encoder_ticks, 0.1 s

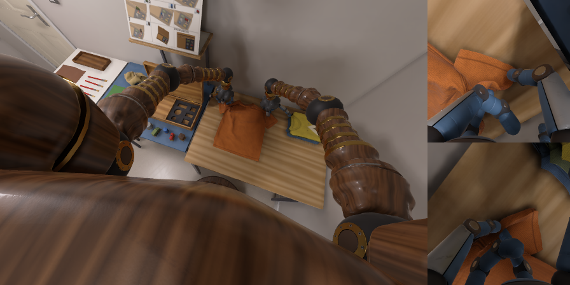R joints 9 67 -118 38 79 -64 -132, 806 -197 26, 3 -29 -96, -99 9 -6, 0, tips 0 -8 177, 140 0 161, -1 12 179, 26 0 113. L joints 21 63 -106 51 76 -60 -52, 789 164 27, 4 0 -100, 0 100 0, 42, tips 0 34 179, -26 0 114, 0 -27 179, -140 0 160. Torso joints 533. Base. Head 18 69. Camera 94 18 971, 34 11 -93, 31 -95 0
2148,2805,710,2482,2947,1325,542,0,0,-8,177,140,0,161,-1,12,179,26,0,113,2291,2768,838,2631,2909,1371,1456,42,0,34,179,-26,0,114,0,-27,179,-140,0,160,533,0,0,2048,2256,2829

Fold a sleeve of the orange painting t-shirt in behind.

2148,2805,710,2482,2947,1325,542,0,0,-2,174,140,0,161,0,3,174,26,0,114,2314,2781,835,2673,2901,1357,1473,42,0,34,179,-26,0,114,0,-27,179,-140,0,160,533,0,0,2048,2256,2829
